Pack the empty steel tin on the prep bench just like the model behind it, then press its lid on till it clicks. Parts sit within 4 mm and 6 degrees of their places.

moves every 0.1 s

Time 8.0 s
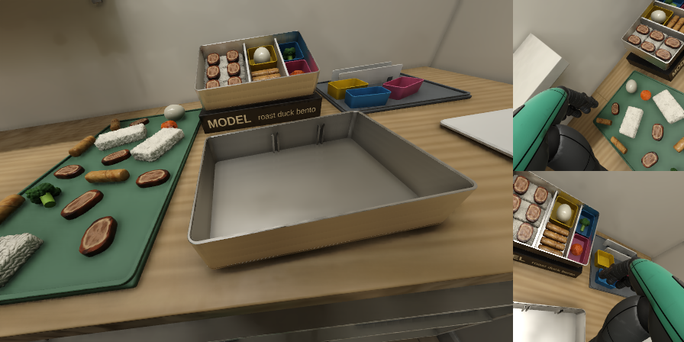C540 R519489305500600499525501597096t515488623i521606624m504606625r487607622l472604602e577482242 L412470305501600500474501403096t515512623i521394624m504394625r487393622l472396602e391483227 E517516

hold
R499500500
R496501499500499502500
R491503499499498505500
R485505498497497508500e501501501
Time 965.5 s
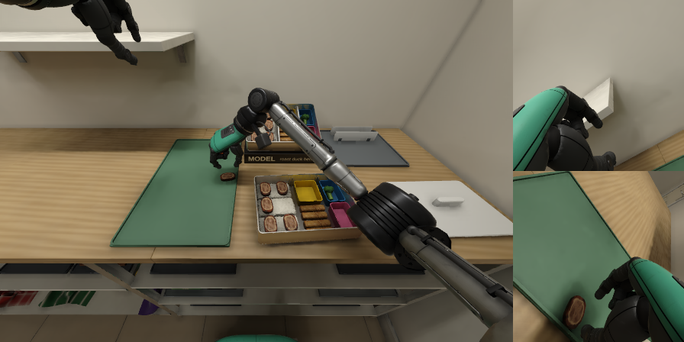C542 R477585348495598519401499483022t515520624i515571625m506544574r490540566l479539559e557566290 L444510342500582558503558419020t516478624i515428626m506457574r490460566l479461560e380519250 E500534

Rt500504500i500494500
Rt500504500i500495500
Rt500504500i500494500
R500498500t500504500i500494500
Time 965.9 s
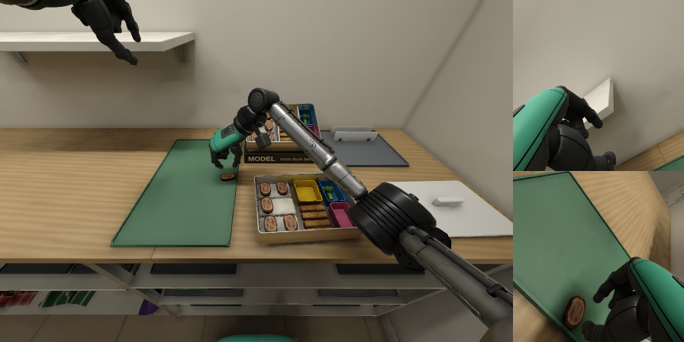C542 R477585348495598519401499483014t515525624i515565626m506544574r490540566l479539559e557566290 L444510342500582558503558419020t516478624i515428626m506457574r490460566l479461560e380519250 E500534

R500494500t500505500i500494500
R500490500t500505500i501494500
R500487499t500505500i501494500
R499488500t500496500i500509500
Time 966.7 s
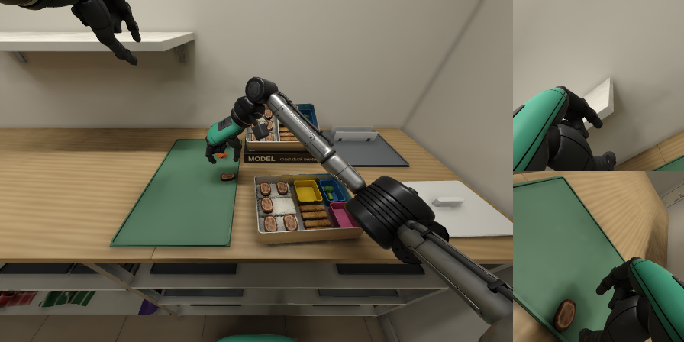C542 R476580349495598519401499483036t515512625i515582626m506544575r490540566l479539559e556563292 L444510342500582558503558419020t516478624i515428626m506457574r490460566l479461560e380519250 E500534

hold
hold
hold
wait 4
R503506499
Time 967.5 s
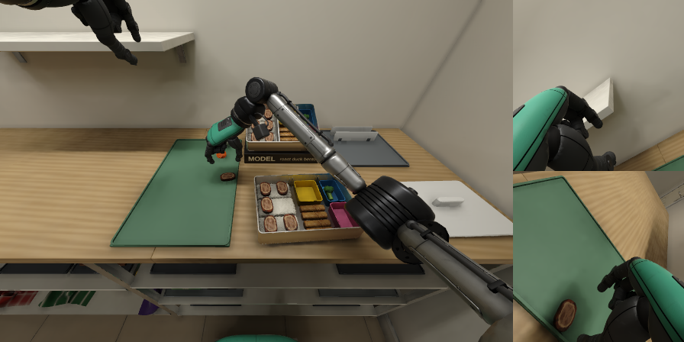C542 R476580349495598519401499483041t515508625i515585626m506544575r490540566l479539559e556563292 L444510342500582558503558419020t516478624i515428626m506457574r490460566l479461560e380519250 E500534

R504513499500499501500
R504520499
R501522500
R500525500
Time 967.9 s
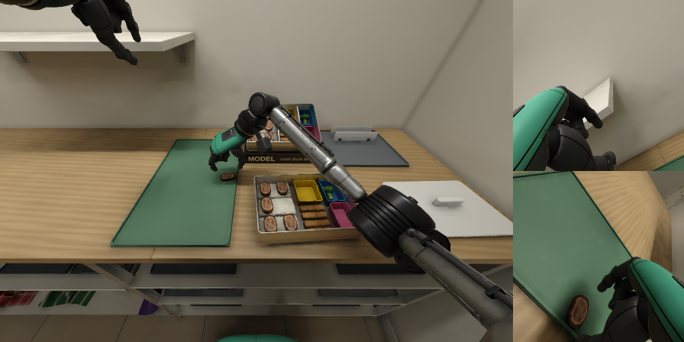C542 R477588348494598519402498483041t515508625i515585626m506544575r490540566l479539559e557567290 L444510342500582558503558419020t516478624i515428626m506457574r490460566l479461560e380519250 E500534

R500524500
R500519500
R500513500
R500507499
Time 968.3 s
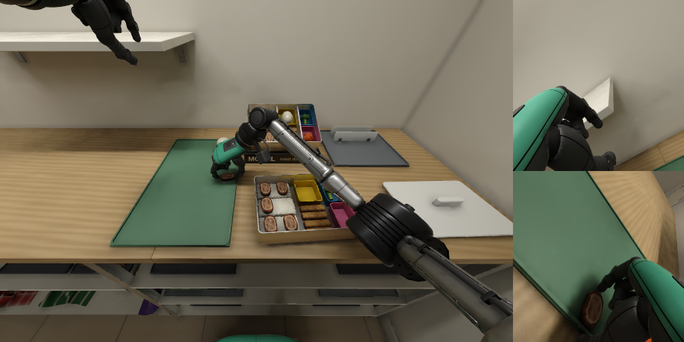C542 R477596348494598519402498483041t515508625i515585626m506544575r490540566l479539559e557570288 L444510342500582558503558419020t516478624i515428626m506457574r490460566l479461560e380519250 E500534

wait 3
R500500500i501501500
Rt500503500i501500500
Rt500505500i501497500
hold
Rt500504500i501496500
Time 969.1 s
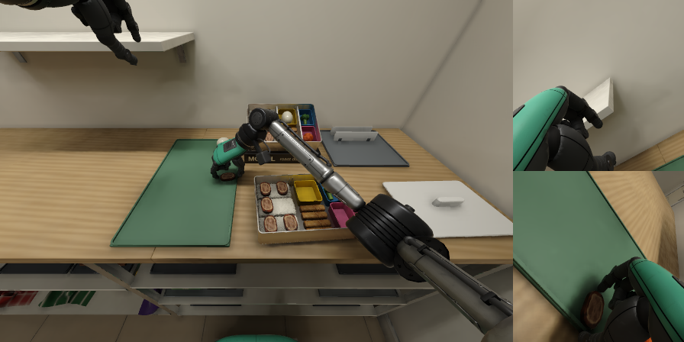C542 R477596348494598519402497483037t515512625i514584626m506544575r490540566l479539559e558571288 L444510342500582558503558419020t516478624i515428626m506457574r490460566l479461560e380519250 E500534

Rt500503500
Rt500503500i501496500
Rt500498500i500496500
Ri500495500
hold
Ri500496500
Ri500495500
hold
Ri501494500
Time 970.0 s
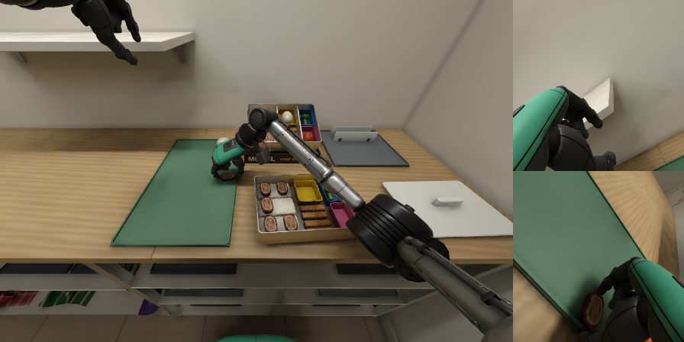C542 R477595348494598519402497483034t515512625i515579626m506544574r490540565l479539559e558571288 L444510342500582558503558419020t516478624i515428626m506457574r490460566l479461560e380519250 E500534

Rt500501500i501498500
Rt500502500i501497500m500500499r500500499l500500499
Rt500503500m500500498r500501499
Rm500500497r500501498
Rl500500499
hold
Ri500496500
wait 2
R501495500t500502499i501496499
R501488500
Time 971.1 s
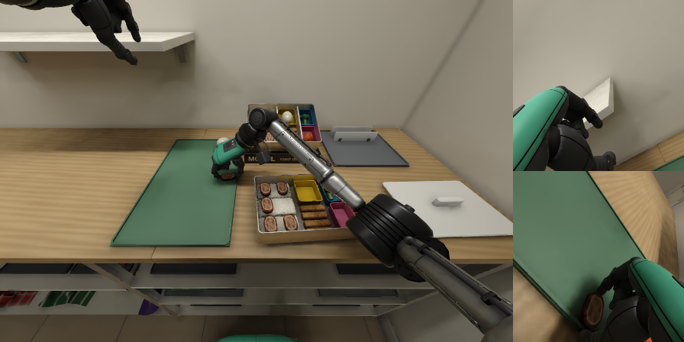C542 R477595348494598519402498483032t515514624i514579626m506544572r490541564l478539558e558570288 L444510342500582558503558419020t516478624i515428626m506457574r490460566l479461560e380519250 E500534

R500478501500500499500t500501500
R500472500
R500475499t500501500i500498500
Ri500498500
